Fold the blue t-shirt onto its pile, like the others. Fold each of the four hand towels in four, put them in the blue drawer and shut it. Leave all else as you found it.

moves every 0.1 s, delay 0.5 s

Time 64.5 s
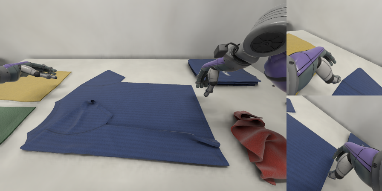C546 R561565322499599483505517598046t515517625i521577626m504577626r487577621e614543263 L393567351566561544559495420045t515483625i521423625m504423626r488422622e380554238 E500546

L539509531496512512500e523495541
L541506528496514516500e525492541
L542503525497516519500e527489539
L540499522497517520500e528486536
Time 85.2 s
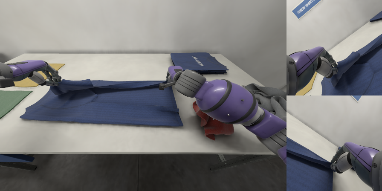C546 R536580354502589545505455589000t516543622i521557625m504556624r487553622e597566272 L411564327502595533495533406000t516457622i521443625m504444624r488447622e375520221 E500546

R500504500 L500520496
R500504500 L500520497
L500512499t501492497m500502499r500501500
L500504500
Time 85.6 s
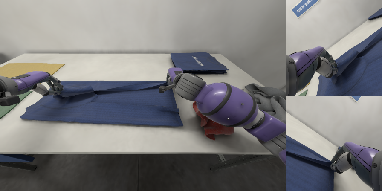C546 R535582353502589546504453588000t516543622i521557625m504556624r487552622e598567271 L411573323502594534495534406000t516457622i521443625m504444624r488447622e375519219 E500546

hold
hold
hold
hold
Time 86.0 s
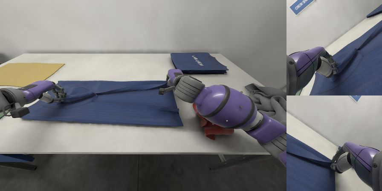C546 R535583353502588547504453588000t516543622i521557625m504556624r487552622e597568270 L411581322502594533495533406000t516457622i521443625m504444624r488447622e375521220 E500546

hold
R500500498 L500500504
R500500497 L500500508501500500500
R500500496 L500500510
R500500496 L501499510
R500500496 L501499510
R500500497 L500499510
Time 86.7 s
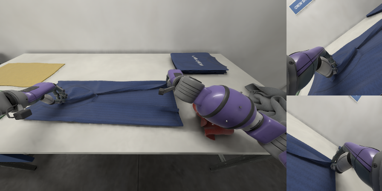C546 R535583353502588547504453588000t516543622i521557625m504556624r487552622e597568270 L411581322502594533495533406000t516457622i521443625m504444624r488447622e375521220 E500546

R500500497 L501500510
R500501497e502497500 L501499510
R500501498
L500500502
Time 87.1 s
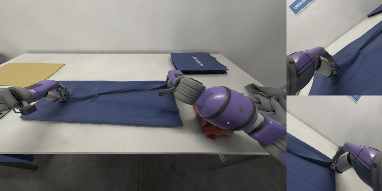C546 R535583351502588547504453588000t516543622i521557625m504556624r487552622e598568270 L411581327502594534495534406000t516457622i521443625m504444624r488447622e374525223 E500546

hold
hold
R500499500 L500499499
R500498499499500500500t500506498i500493498 Lt501494498m500502500
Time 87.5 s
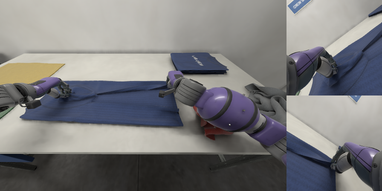C546 R535583350502588547504453588000t516543622i521557625m504556624r487552622e599567269 L411580330502594534495534406000t516457622i521443625m504444624r488447622e374528226 E500546

R500497498498500500500t500503499i500495499m499500500r500502500 L500498499t500497499i500505498m500501500r500498500
R500497498498500500500t499496501i500500499m500503501r500506500 L500498499t500504501i500500499m500498501r500494500
R500498499498500500500t499490502i500505500m500506501r500508500 L500498498t499511502i500496500m500494501r500492500
R500498499498500500500t499492502i500504500m500504501r500507500 Lt499509502i500496501m500496501
R500498499498500500500t500489501i500508501m500506501r500508500 L500499499t500511501i500493501m500493500r500492500
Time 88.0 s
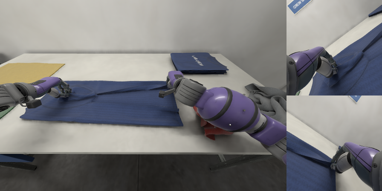C546 R535583349502589546504454589000t516542622i521557625m504556624r487552622e599567269 L411580330502594534495534406000t516457622i521443625m504444624r488447622e374528226 E500546

R500498498498500500500t500496500i500502500m500502500r500504500 L500498499t500504500i500497500m500498500r500497500
R500498498498500500500t500493500i500506500m500506500r500507500 L500498498t500506500i500494500m500494500r500494500
R500497498498500500500t500499500i500501500m500501500r500502500 L500498498t500502500i500498500m500498500r500498500
R500497499498500500500t500494500i500506500m500506500r500506500 L500498499t500506500i500494500m500494500r500494500
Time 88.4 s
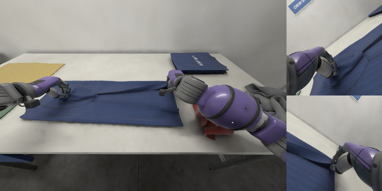C546 R535582349502590544505456590010t515535624i521560625m504561625r487559621e599566270 L411580330502594534495534406010t515465624i521440625m504440625r488440622e374527225 E500546

R500498499498500500500t500498500i500502500m500502500r500502500 L500498499t500503500i500498500m500498500r500498500
R500498499498500500500t500493500i500507500m500507500r500506500 Lt500507500i500494500m500494500r500494500
R500497498497500500500t500498500i500502500m500502500r500501500 L500498499499500500500t500502500i500498500m500498500r500498500
R500492497495500500500t500495500i500505500m500505500r500505500 L500493500497500500500t500505500i500495500m500495500r500495500
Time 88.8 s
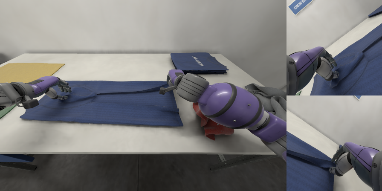C546 R535581348502591541504459591022t515528624i521565625m504565625r487566621e599565271 L411579329502594534495534406022t515471624i521434625m504435625r488434622e374526225 E500546

R500486496493500501500t500498500i500501500m500502500r500502500 L501487500495500500500t500502500i500498500m500498500r500498500
R500483496492500501500t500495500i500504500m500504500r500505500 L502486499493500501500t500504500i500496500m500496500r500495500
R500483496492500500500t500498500i500502500m500502500r500502500 L502485499493500501500i500498500r500498500
R500483495492500500500t500496500i500504500m500504500r500504500 L502485500493500500500t500504500i500496500m500496500r500496500
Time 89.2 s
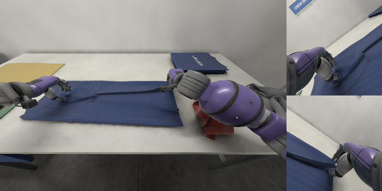C546 R535580347502592538504462592031t515524624i521570625m504570625r487570622e598565271 L411578329502594534495534406031t515476624i521430625m504430625r488430622e374526224 E500546

R500484495492500500500t500498500i500502500m500502500r500502500 L502486500493500500500i500498500m500498500r500498500
R500484496492500500500t500496500i500503500m500503500r500503500 L501486500493500501500t500503500i500497500m500497500r500497500
R500483496492500500500t500498500e496485510 L501485500493500501500
R500483495492500501500t500497500i500503500m500503500r500503500 L501485500493500500500t500503500i500497500m500497500r500497500
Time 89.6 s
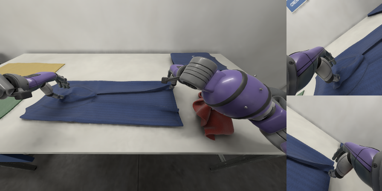C546 R535574345501596528505472596039t515520624i521574625m504574625r487575622e597560276 L412572328501597525495525403039t515480624i521426625m504426625r488425622e374527226 E500546

R501485496492500501500 L501486500493500500500
R501491498495500500500 L501492499
R500496499 L501497500498500500500
hold
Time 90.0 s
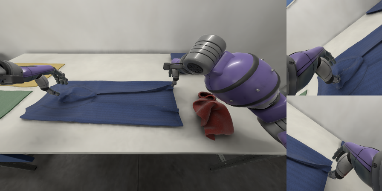C546 R535567343501599516505484599045t514516624i521577625m504577625r487578622e595555280 L412566328500599515495515401046t515483624i521423625m504423625r487422622e375530231 E500546

hold
R499504504495500500500 L503503504494500501500
R497507508490500501500 L506507508489500501500e508518531
R496509511488500501500 L508509510486500501500e511518536
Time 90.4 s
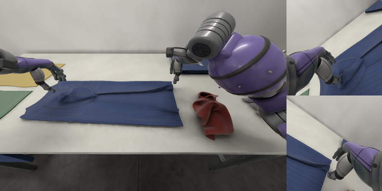C546 R535563341500600509505491599049t514515624i521579625m504579625r487580622e594552282 L413563327500600509495509401049t514485624i521421625m504421625r487420622e375533234 E500546

R496508510489500500500 L509508509486500501500e513513536
R497507509489500500500 L509508509486500501500e515511535
R497508509489500501500 L508509510486500501500
R497508510489500501500 L509509510486500501500
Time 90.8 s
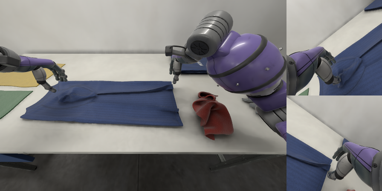C546 R535564342500600502505498600049t514515624i521579625m504579625r487580622e592552284 L414564329500600500495500400050t514485624i521421625m504421625r487420622e377537241 E500546

R497509510488500500500 L509508509486500501500
R497508510489500500500 L508509509486500501500
R496509509490500501500e488491508 L508509509487500501500
R498511505493500501500e496493504 L505511506492500501500
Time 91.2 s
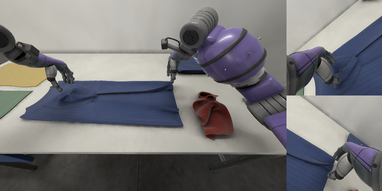C546 R533568346499599484505516599049t514515624i521579625m504579625r487580622e586550288 L418568332499598479495479402050t514485624i521421625m504421625r487420622e383542257 E500546

R500512502498500500500e502499500 L502512501
R500514500e503504498 L500512499
R500514499 L500512499
R500515500 L500513500
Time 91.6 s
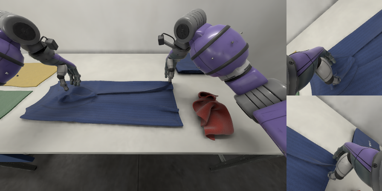C546 R532571349499595470504530595049t514515624i521579625m504579625r487580622e581549291 L421571334498592461495461408050t514485624i521421625m504421625r487420622e389544266 E500546

R500514499 L500513500
R500509497 L499508495
R500504493 L499503490
R500501491 L500501488
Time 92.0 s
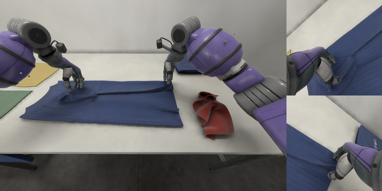C546 R532577350498594466504534594049t514515624i521579625m504579625r487580622e580548291 L422576335497590457496457410050t514485624i521421625m504421625r487420622e392546269 E500546

R499500491 L500501488
R499501491 L499500489
R500501491 L500500489
R500501491 L500501488
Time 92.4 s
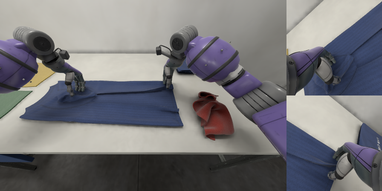C546 R532581348498594466505534594049t514515624i521579625m504579625r487580622e581551290 L421580333497591458496458410050t514485624i521421625m504421625r487420622e390547267 E500546

R500500491 L500501488
R499500491 L499501488
R499501492 L499501489
R500501492 L499500488
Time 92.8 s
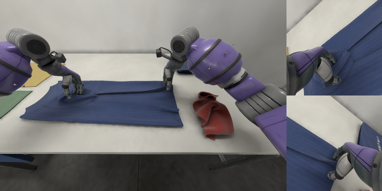C546 R531581344498594466504534594049t514515624i521579625m504579625r487580622e583552289 L421580328497591458496458409050t514485624i521421625m504421625r487420622e388547263 E500546

R500500491 L500500487
R500500491e507497497 L500500486
R499500491e507495498 L499500486
R500500492e507495498 L499500487
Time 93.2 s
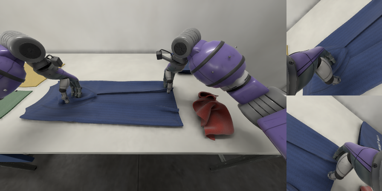C546 R531581341498594466504534594049t514515624i521579625m504579625r487580622e585553287 L421580323497591458496458409050t514485624i521421625m504421625r487420622e385546259 E500546

R500501492e506496497 L500500487
R500500491e505497497 L500500486
R500500491 L499501486
R499501491 L499501487
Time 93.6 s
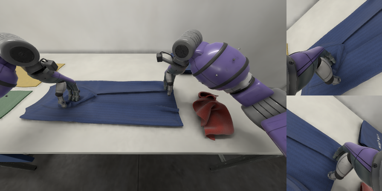C546 R531581337498594466504534594049t514515624i521579625m504579625r487580622e587552286 L421580317497591458496458409050t514485624i521421625m504421625r487420622e382545254 E500546

R499500492 L499500487
R500500491 L499500486
R500498491e507494498 L499498486
R500491492503500500500e508487499 L501491489504500499500
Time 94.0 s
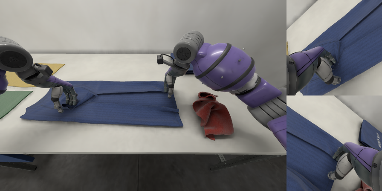C546 R531582333498594466504534594049t514515624i521579625m504579625r487580622e590552285 L421581311497591458496458409050t514485624i521421625m504421625r487420622e380543249 E500546

R500482493506500500500e507487499 L502484492508500499500
R499478492508500500500e506487499 L502479492510500499500
R499478493508500500500e507485499 L502479492510500499500
R500478493508500499500e507482499 L502479493510500499500
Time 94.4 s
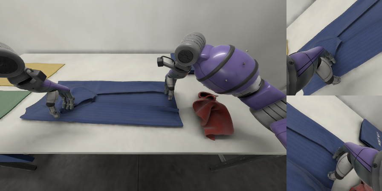C546 R531582329498594466504534594049t514515624i521579625m504579625r487580622e591551284 L420580306497591458496458409050t514485624i521421625m504421625r487420622e378540243 E500546

R500479494507500499500e506484499 L501481494509500500500
R500487496504500500500 L501488496506500500500
hold
R500500500 L500500500
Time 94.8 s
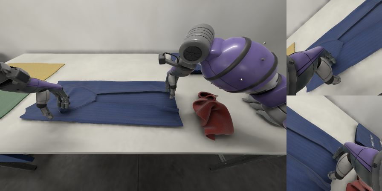C546 R530573327499597476505524597049t514515624i521579625m504579625r487580622e595545283 L421573302498596470495470405050t514485624i521421625m504421625r487420622e375533235 E500546

hold
R500500500500499500500 L502500500500501500500
R501500504501494500500 L515500500501506499500
R501500508501489501500 L528500500501511498500
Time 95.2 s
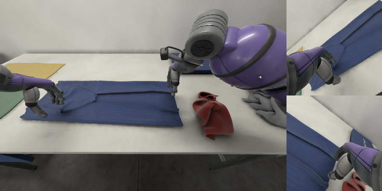C546 R531568325499599483505517598049t514515624i521579625m504579625r487580622e596541283 L422568301498598479495479402050t514485624i521421625m504421625r487420622e374528229 E500546

R502501509501486501500 L535501501501514498500
R502501508502485501500 L535501501502515499500
R502500508502485502500 L536500500502515498500
R502500509502485502500 L535500500502514498500e509514527
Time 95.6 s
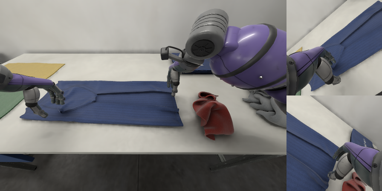C546 R531568326500599483501517599049t514515624i521579625m504579625r487580622e597541283 L424568301498598480491480402050t514485624i521421625m504421625r487420622e375529231 E500546

R501501509502485502500 L536501500502515498500
R501501509501485501500 L535500501502515498500
R502500509501485501500 L536501500501515498500
R502500509502485501500 L536501500501515498500
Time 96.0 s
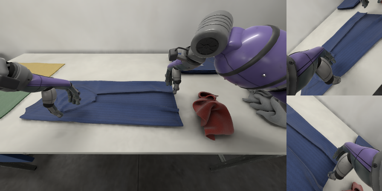C546 R531568329501599485480514597049t514515624i521579625m504579625r487580622e599542280 L439568301497598483471482406050t514485624i521421625m504421625r487420622e377537242 E500546

R502500509502485502500 L536500500502515498500
R502501508502486502500 L535500500502514498500
R502501508502486501500 L535501500501514498500
R502501508501485501500 L535501501501515498500
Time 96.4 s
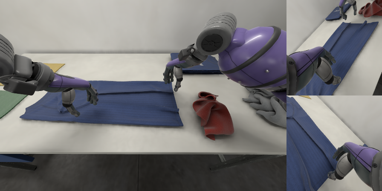C546 R532568333503599488458512590049t514515624i521579625m504579625r487580622e601543279 L454568302496599486450486414050t514485624i521421625m504421625r487420622e382544254 E500546

R501500509501485502500 L535501501502515498500
R502500509502485502500 L536500500502515498500
R502500509502485501500e497498503 L536500500502514498500
R502501508502485501500 L535500500502514498500
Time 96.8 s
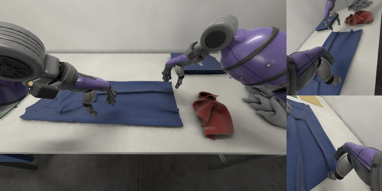C546 R533568337503600491439509579049t514515624i521579625m504579625r487580622e601544279 L470568302495599489432489427050t514485624i521421625m504421625r487420622e391549267 E500546

R501500509502485501500 L535500500502515498500
R502501508501486501500 L535501500502515498500
R502500509501485501500 L536501500502515498500e527502518
R502501509502485501500 L534500501502514498500e526500516
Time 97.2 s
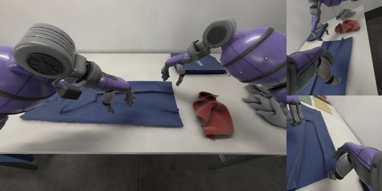C546 R534568341503600494423506564049t514515624i521579625m504579625r487580622e600544280 L485568302496600492418492443050t514485624i521421625m504421625r487420622e402553277 E500546

R502500509502486501500 L534500501502514498500
R502500508502486501500 L535501500501514498500
R502500509502485501500 L536501500502515498500
R501502508501486501500 L533502500502514498500
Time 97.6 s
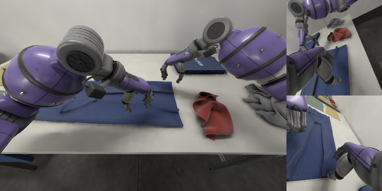C546 R534569345502600496411503545049t514515624i521579625m504579625r487580622e597544282 L500569302497600496407495463050t514485624i521421625m504421625r487420622e414554286 E500546

R499508506501489501500 L528508500501511498500
R497516504500492500500 L520515499500507499500
R496520502500493500500 L517519499500505499500
R495520502500494500500 L517520499500505500500
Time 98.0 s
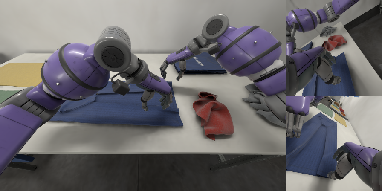C546 R535569348501600499404501528049t514515624i521579625m504579625r487580622e594544284 L513569302498600498402498481050t514485624i521421625m504421625r487420622e424555291 E500546

R496519502500494500500 L517520500500505500500
R496518502500494499500 L516518499501505500500
R497512501 L510511499
L504504500500501499500
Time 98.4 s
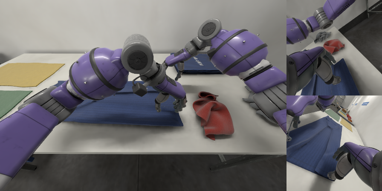C546 R534574351500600500401500511049t514515624i521579625m504579625r487580622e588546288 L525574302500600499400500496050t514485624i521421625m504421625r487420622e435558293 E500546

hold
L499500500
hold
hold
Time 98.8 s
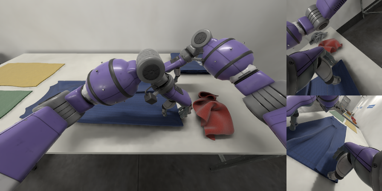C546 R532581351500600500400500503049t514515624i521579625m504579625r487580622e585549289 L531581302499600500400499503050t514485624i521421625m504421625r487420622e440561293 E500546

R501502500 L500502500
R501504501 L500504500
R500505501 L500505500
R500505500 L500505500
R500505500 L501505500
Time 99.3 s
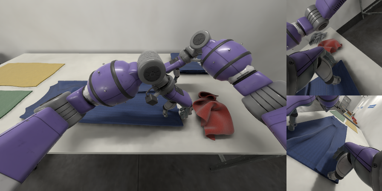C546 R532581351500600500400500503049t514515624i521579625m504579625r487580622e585549289 L531581302500600500400500503050t514485624i521421625m504421625r487420622e440561293 E500546

R500505500 L501505500
R500505500 L500505500
R500505500 L500505500
R501505500e502499499 L500505500
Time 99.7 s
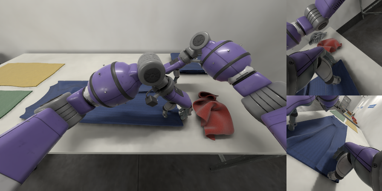C546 R533583352500600500400500503049t514515624i521579625m504579625r487580622e585549289 L531583302500600500400500503050t514485624i521421625m504421625r487420622e440562292 E500546

R500505500 L500505500
hold
Rt501499500
Lt501500500m501500500
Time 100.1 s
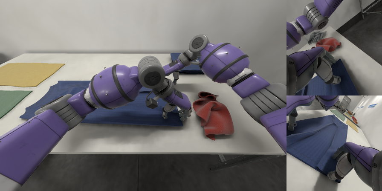C546 R533585351500600500400500503049t514515624i521579625m504579625r487580622e585550288 L531585302500600500400500503050t514485624i521421625m504421625r487420622e440563292 E500546

Ri500501500
Rt501502500i500498500m500498500r500498500 Lt501498500i500502500m500502500r500502500
Rt501506500i500497500r500494500 Lt500494500i500503500m500501500r500506500
R499502500t501511499i500494500m500497500 L498502500t501489499i500506500m500503500
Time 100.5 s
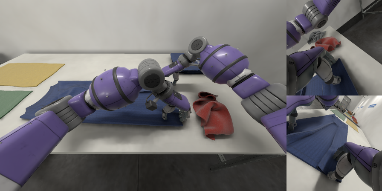C546 R533586352500600500400500503050t515514624i521579625m504579625r487580622e585550288 L532586302500600500400500503050t515486624i521421625m504421625r487420622e440564291 E500546

R498502500t501517497i500491499m500495499r500495500 Lt501483498i500508499m500504499
R497503500t501515497i500491499m500495499r500496500 L497502500t501484497i500508498m500505499r500503500
R497502500t500512498i500492499m500494499r500495500 Lt501487498i500508499m500506500r500504500
R498502500t500507499i500494499m500495500r500495500 L498501500t501491498i500506499m500505500r500505500
R498502500t500506499i500494499m500495500r500495500 L498501500i500505500m500505500r500505500
R498502500i500495499m500495500r500496500 L497501500t500494499i500505500m500504500r500505500
R498501500500500500500t500504499i500495499r500496500 L497501501i500505500m500504500r500504500
